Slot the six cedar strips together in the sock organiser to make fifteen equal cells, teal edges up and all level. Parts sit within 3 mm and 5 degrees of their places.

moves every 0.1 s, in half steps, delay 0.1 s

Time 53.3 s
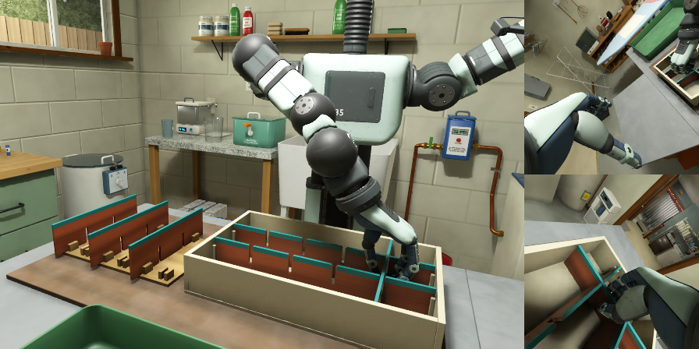C514 R547567373498600500597502476013t513526604i518552605m503552605r489552602e496488436 L614504389500600501517499598080t513510603i518411604m503411605r489410602e666457458

R497454504t500497500i500503500m500503500r500504500
R494434506i500503500r500503500
R482428510e480462513
R454440521
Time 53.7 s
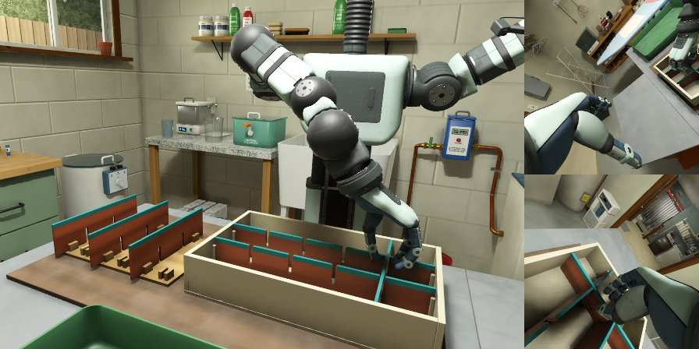C514 R547559373498600500597502476018t513524604i518555605m503555605r489556602e495482437 L614504389500600501517499598080t513510603i518411604m503411605r489410602e666457458

R424458533
R405478539500502500500
R399492540
R397498541
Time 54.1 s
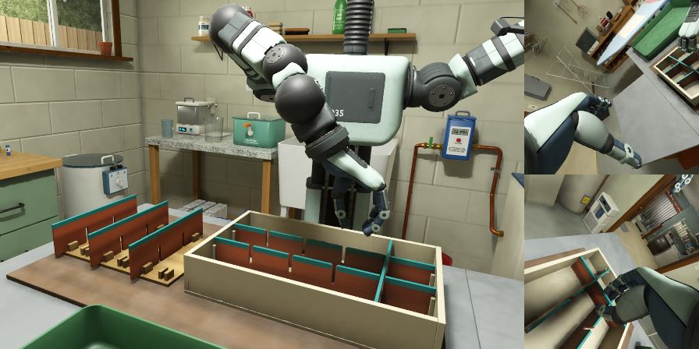C514 R533549379498600500597502475019t513523604i518555605m503555605r489556602e482474444 L614504389500600501517499598080t513510603i518411604m503411605r489410602e666458458

R400498542499502498500
R401498541e433498544
R401498541
R401498541
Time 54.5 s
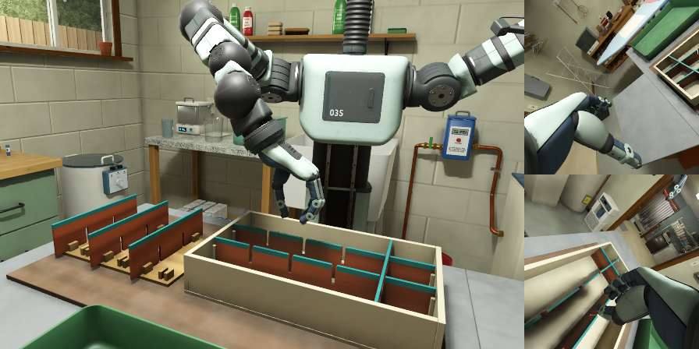C514 R511549388499600499597501474019t513523604i518555605m503555605r489556602e466471454 L614504389500600501517499598080t513510603i518411604m503411605r489410602e666458458

R400498542502502499500
R401498541
R400498542
R400498539500502500500
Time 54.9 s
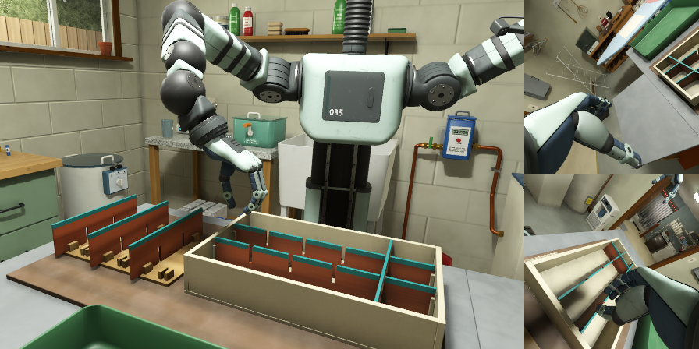C514 R487549397500600500596500473019t513523604i518555605m503555605r489556602e454469467 L614504389500600501517499598080t513510603i518411604m503411605r489410602e666457458

R402500538
R407508538
R418516534
R446530523503502501500
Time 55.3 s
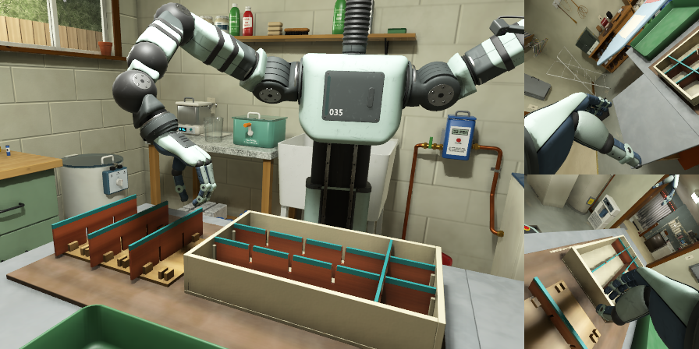C514 R466550405500600500596500472019t513523604i518555605m503555605r489556602e449470474 L614504389500600501517499598080t513510603i518411604m503411605r489410602e666457458

R475538512
R493526504
R501508502
R504498503498500501500
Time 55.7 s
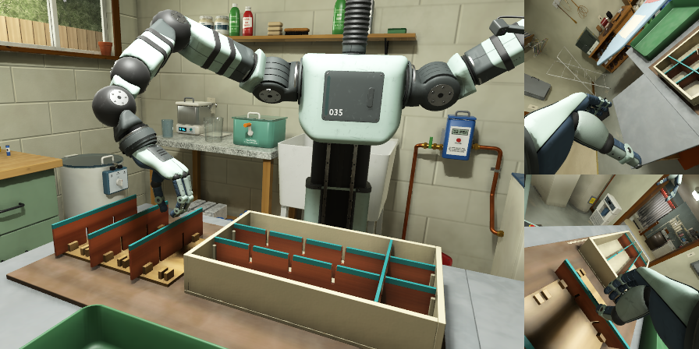C514 R460556408500600501596500471019t513523604i518555605m503555605r489556602e448473473 L613504389500600501517499598080t513510603i518411604m503411605r489410602e666457458

hold
hold
hold
hold
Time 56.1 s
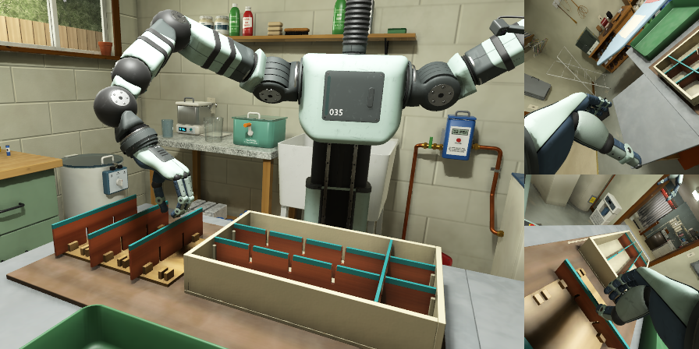C514 R461556408500600500596500471019t513523604i518555605m503555605r489556602e448473474 L614504389500600501517499598080t513510603i518411604m503411605r489410602e666457458

R503498501
R504498500
hold
hold
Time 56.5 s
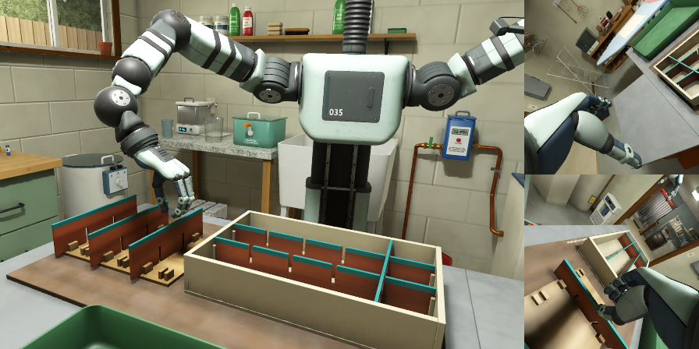C514 R461556407500600500596500471019t513523604i518555605m503555605r489556602e448473473 L614504389500600501517499598080t513510603i518411604m503411605r489410602e666457458

hold
R501512502
R503526501e495526491
R501534502e495528491
R499532503
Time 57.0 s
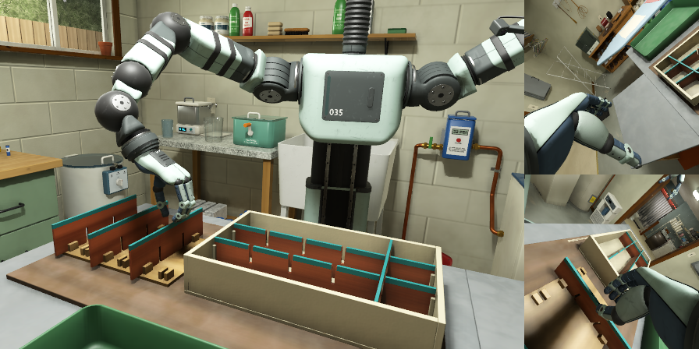C514 R461559407500600500596501471019t513523604i518555605m503555605r489556602e448475473 L614504389500600501517499598080t513510603i518411604m503411605r489410602e666457458

R499530503
R501524502
R502514504
hold
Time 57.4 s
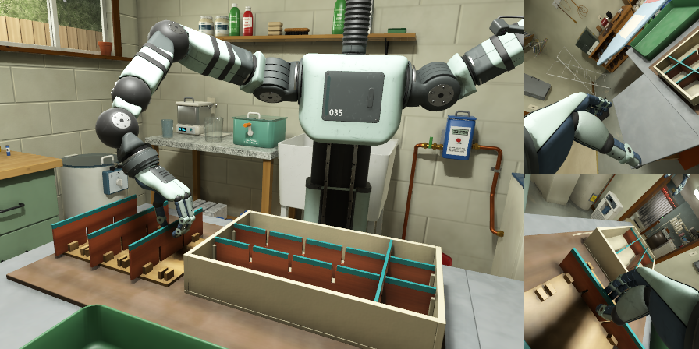C514 R461566407500600500596500471019t513523604i518555605m503555605r489556602e447479471 L614504389500600501517499598080t513510603i518411604m503411605r489410602e666457458

hold
R501498502t500501500i500498500m500499500r500499500
Rt500505500i500495500m500495500r500495500
hold
Ri500495500m500495500r500495500
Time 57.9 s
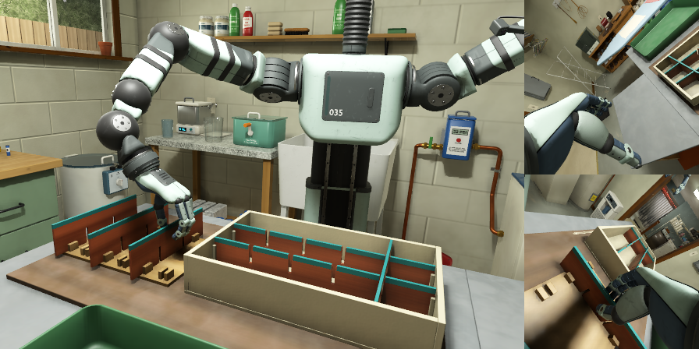C514 R461566407500600500596500471017t513524604i518554605m503554605r489555602e447479471 L614504389500600501517499598080t513510603i518411604m503411605r489410602e666457458

Rt500504500i500495500m500495500r500495500
Ri500495500m500495500r500495500
Rt500503500i500494500m500495500r500495500
Rt500504500i500494500m500495500r500495500
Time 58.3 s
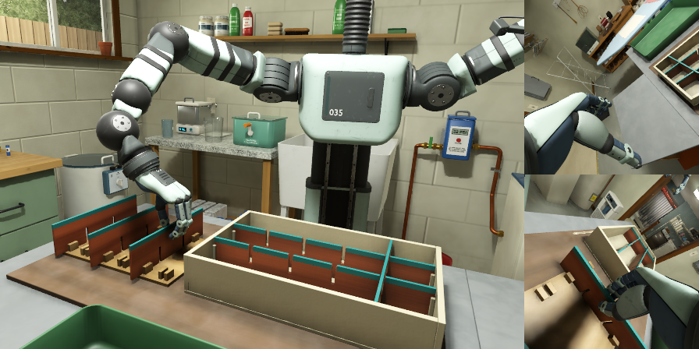C514 R461566407500600500596500471005t513530604i518548606m503548605r489548602e447479471 L614504389500600501517499598080t513510603i518411604m503411605r489410602e666457458

Rt500504500m500495500r500495500
Rt500503499i500497499m500500499r500494500
Rt500504498i500497498r500496500
Ri500498498
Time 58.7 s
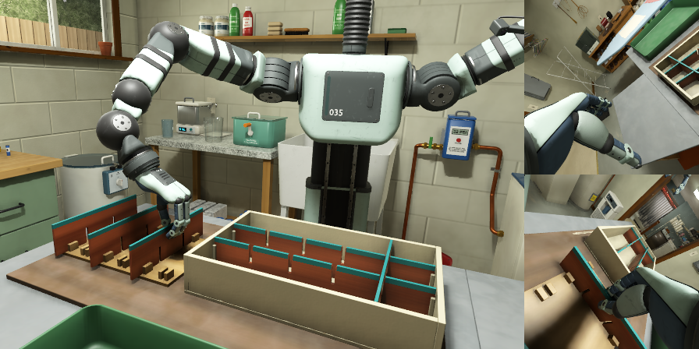C514 R461566407500600500596500471001t513530605i518544606m503544605r489541602e447479471 L614504389500600501517499598080t513510603i518411604m503411605r489410602e666457458

Ri500500499
Ri500500499
hold
R501496502
R501488502
R502478504
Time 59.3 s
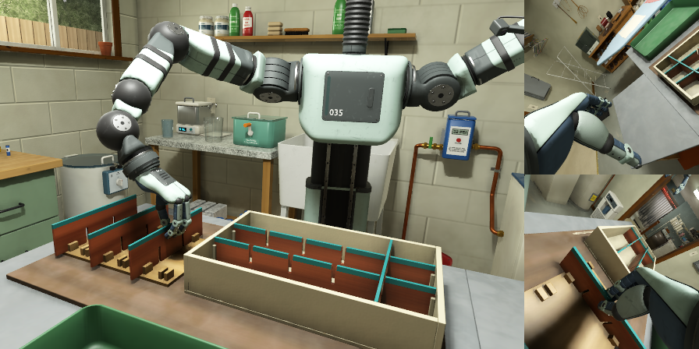C514 R461566407500600500596500471002t513529604i518543606m503545604r489540602e447479471 L614504389500600501517499598080t513510603i518411604m503411605r489410602e666457458

R502468504
R501458502
R501444502
R501434502
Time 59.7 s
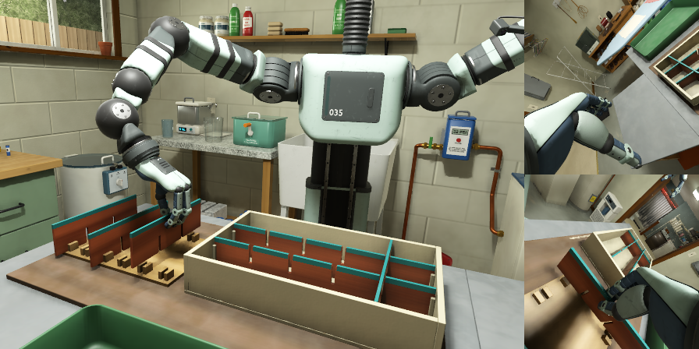C514 R461560407500600500596500471002t513529604i518543606m503545604r489541603e447476473 L614504389500600501517499598080t513510603i518411604m503411605r489410602e666457458

R502438504
R502448504
R501470502
hold
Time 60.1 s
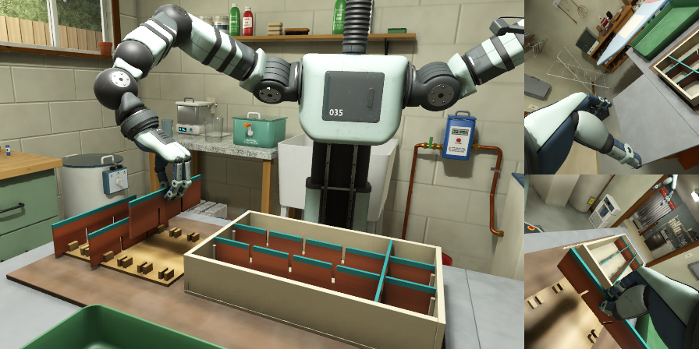C514 R461546407500600500596500471002t513529604i518543606m503545604r489541603e449468476 L614504389500600501517499598080t513510603i518411604m503411605r489410602e666457458

hold
hold
R519492497
R539488488
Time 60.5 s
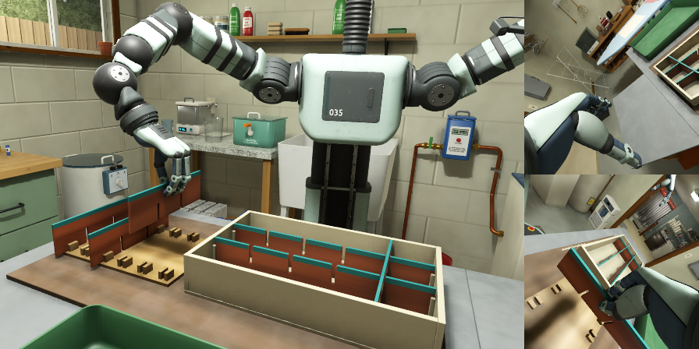C514 R461546407500600500596500471002t513529604i518543606m503545604r489541603e449469476 L613504389500600501517499598080t513510603i518411604m503411605r489410602e666457458

R562484480
R579486473502502499500
R590490469t501505499i500501500r501498499
R595494469501502497500
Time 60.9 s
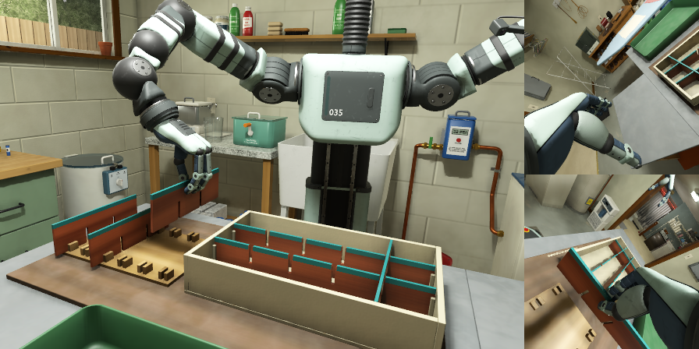C514 R473544403500600501596500471002t513529604i518543606m503545604r489541603e451467473 L614504389500600501517499598080t513510603i518411604m503411605r489410602e666457458

R594496467501502497500e525510459
R592498468
R594500467501502497500
R595500469
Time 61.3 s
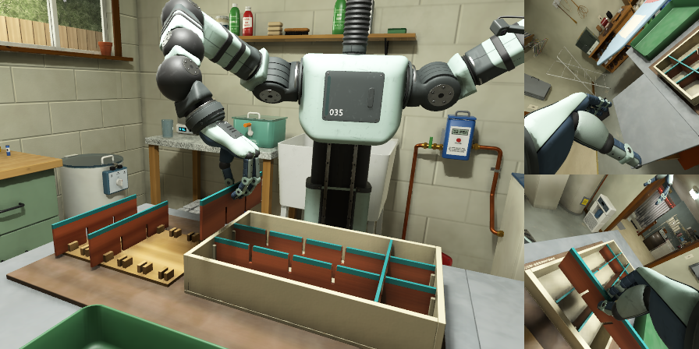C514 R494543395501600502595500470002t513529605i518543606m503545604r490540602e457468464 L614504389500600501517499598080t513510603i518411604m503411605r489410602e666457458

R595500468502502499500
R592500468502502499500
R588500470
R583504473501500497500
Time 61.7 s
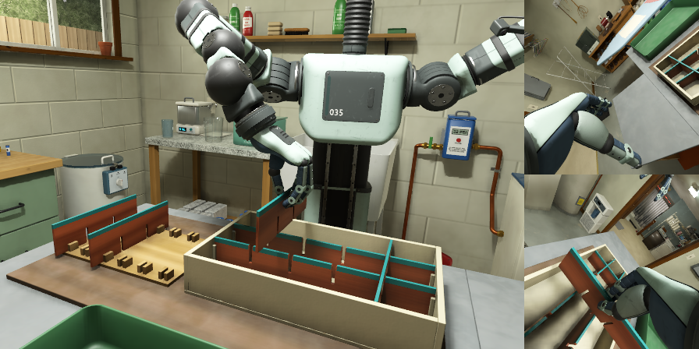C514 R514544387502600504595499468002t513529605i518543606m503545604r490540602e467469454 L614504389500600501517499598080t513510603i518411604m503411605r489410602e666457458

R565510478
R549514482499502498500
R536516487499502498500i500501499r499500500
R526516493
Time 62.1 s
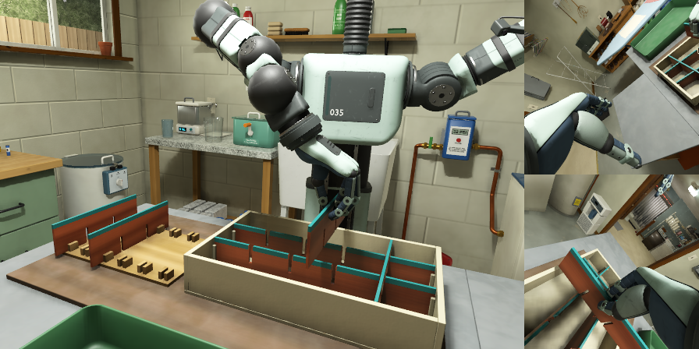C514 R530546381503600504595498468002t513529605i518543606m503545604r490540602e478473445 L614504389500600501517499598080t513510603i518411604m503411605r489410602e666457458

R514510497
hold
hold
hold
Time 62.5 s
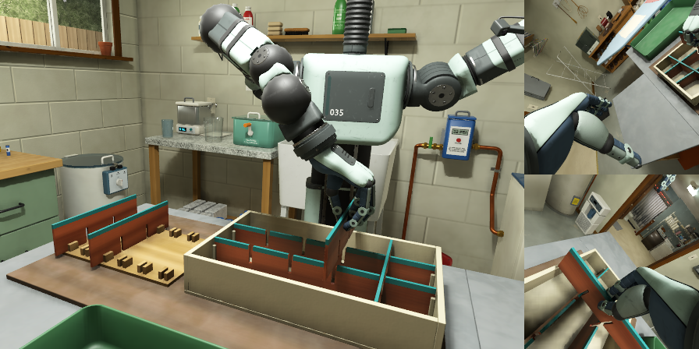C514 R533548380503600505595498468002t513529605i518543606m503545604r489540602e480474444 L614504389500600501517499598080t513510603i518411604m503411605r489410602e666457458

R497498504
hold
R497502504502498499500
R497506504
R497510504502498499500
R496510502
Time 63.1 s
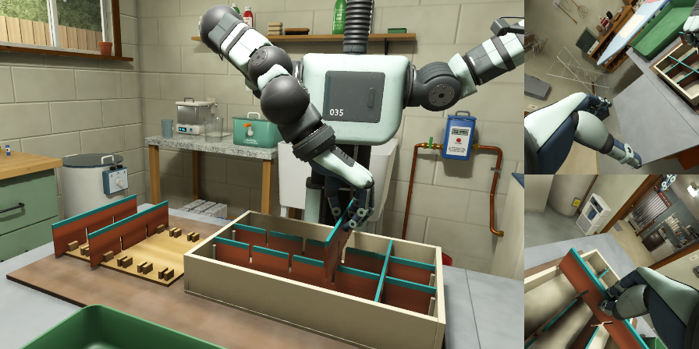C514 R533549380504600505595498468002t513529605i518543606m503545604r489540602e480475444 L614504389500600501517499598080t513510603i518411604m503411605r489410602e666457458

R497508499
R497508499498500501500
R499506503496500502500
R499506507495500503500
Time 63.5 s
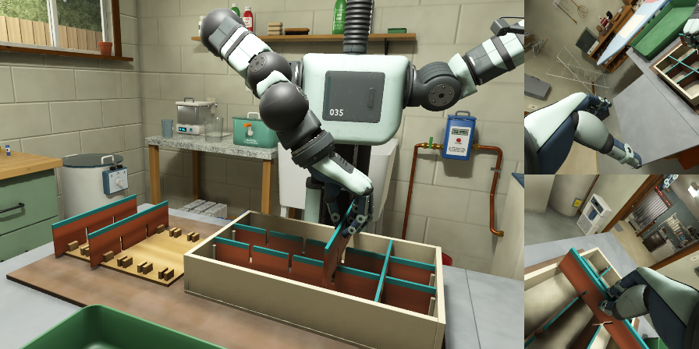C514 R533551380504600505595498469002t513529605i518543606m503545604r489540602e480476443 L614504389500600501517499598080t513510603i518411604m503411605r489410602e666457458

R499504507495500503500e496506500
R500504504496500502500
hold
R499500503
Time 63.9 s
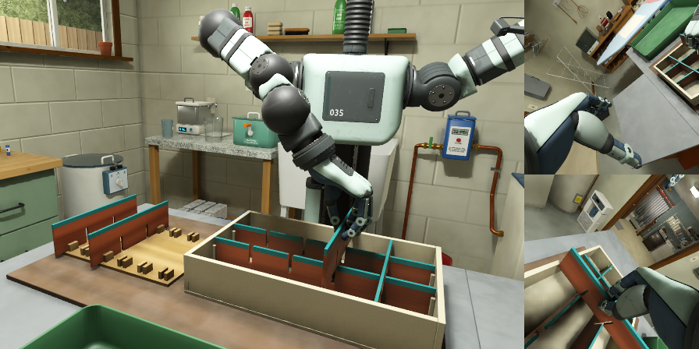C514 R533553380502600502595499469002t513529605i518543606m503545604r489540602e479476444 L614504389500600501517499598080t513510603i518411604m503411605r489410602e666458458

hold
hold
Rt499505498i500501499r501499499
hold
R497498504
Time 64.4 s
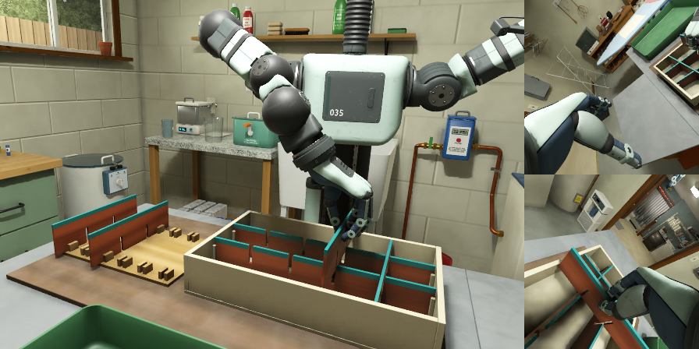C514 R533553380502600502595499469002t513530604i517543606m503545604r489540602e479476444 L614504389500600501517499598080t513510603i518411604m503411605r489410602e666458458

R496498505
hold
hold
hold
R499508503501500497500
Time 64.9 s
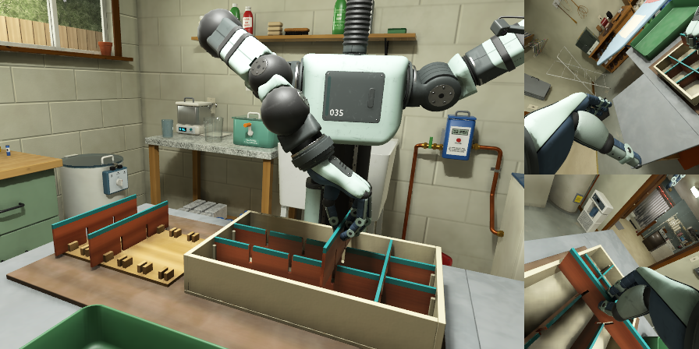C514 R532553380502600502595499469002t512530604i517543606m503545604r489540602e479476444 L614504389500600501517499598080t513510603i518411604m503411605r489410602e666458458

R499518503
R497524504501498497500t500505499i500501499r500500501
R499522503
R499522503
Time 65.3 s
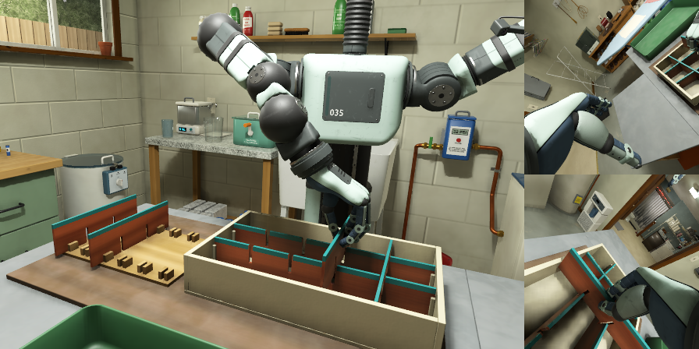C514 R532557381503600503595498470002t512529604i517543606m503545604r489541603e479480443 L614504389500600501517499598080t513510603i518411604m503411605r489410602e666458458

R498524501i500501499r500498499
R499526503
R499528503
R499526503
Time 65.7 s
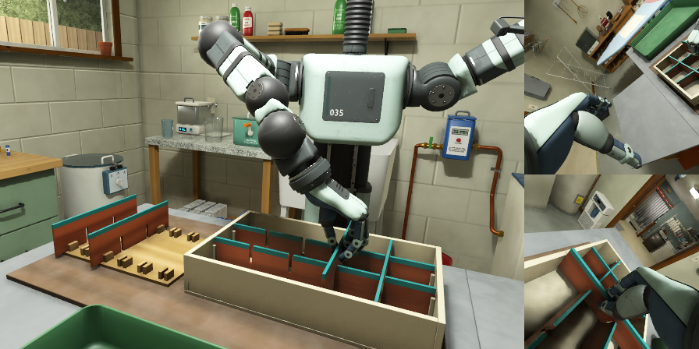C514 R532562380504600503595498470002t512530604i517543606m503545604r489540603e479482442 L614504389500600501517499598080t513510603i518411604m503411605r489410602e666458458

R497522504
R498510501
hold
R499500503
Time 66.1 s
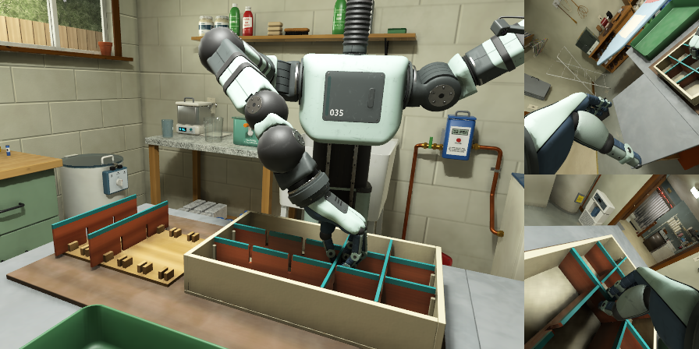C514 R532566380504600503595498470002t512530604i517543606m503545604r489540602e480485441 L614504389500600501517499598080t513510603i518411604m503411605r489410602e666458458

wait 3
Rt500502499r501500500
Rt500499500r500500501
Rm500501500r500501500
Ri500502501
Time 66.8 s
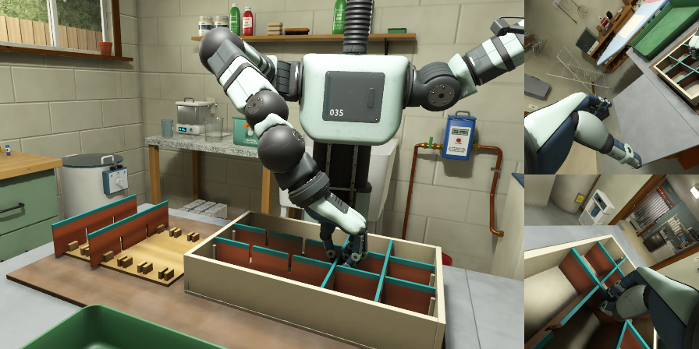C514 R532566380504600503595498470002t512529604i517543606m503545604r489541603e480485441 L614504389500600501517499598080t513510603i518411604m503411605r489410602e666458458

Rt500499500m500502500r500502499
Ri500503501m500502500r500502500
Rt500495500i499506500m500505500r500506500
Rt500496500i500508500m500505501r500507500
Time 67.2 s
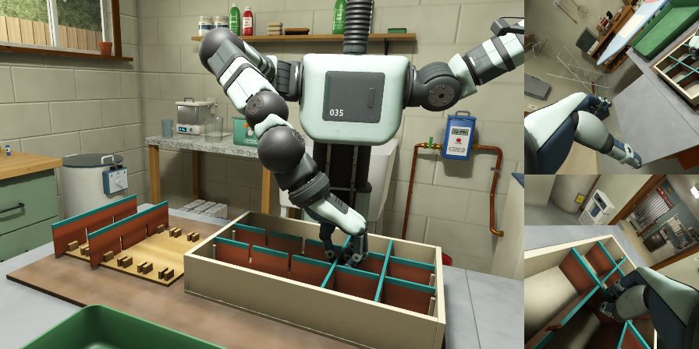C514 R532567380504600503595498470005t512527605i517545606m503546604r489542602e480485441 L614504389500600501517499598080t513510603i518411604m503411605r489410602e666458458

Rt500498500i500507499m500505501r501507500
Rt500501500r500508500
Ri501503499r500505500
hold
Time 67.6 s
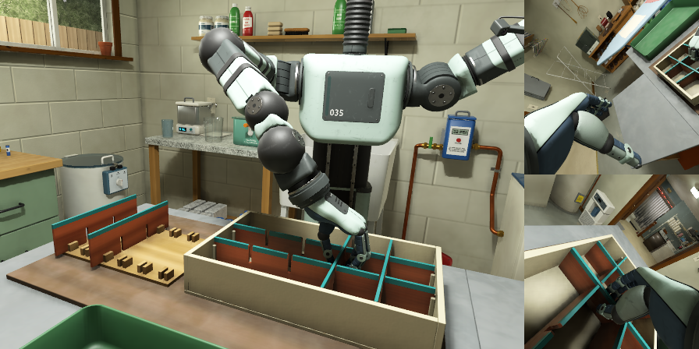C514 R532567380504600503595498470015t512525605i517552606m503552605r490551602e480485441 L614504389500600501517499598080t513510603i518411604m503411605r489410602e666458458

hold
hold
R499478503t500498500i500503500m500503500r500503500
R497458504
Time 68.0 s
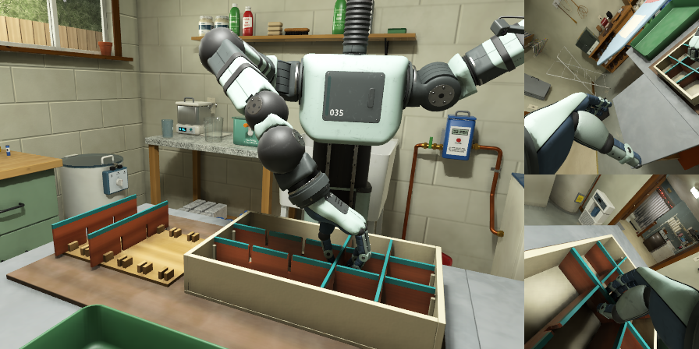C514 R532565380504600503595498470015t512525605i518553606m503553605r489553602e480484442 L614504389500600501517499598080t513510603i518411604m503411605r489410602e666458458

R496440505i500502500
R487432509
R460438518
R431454529
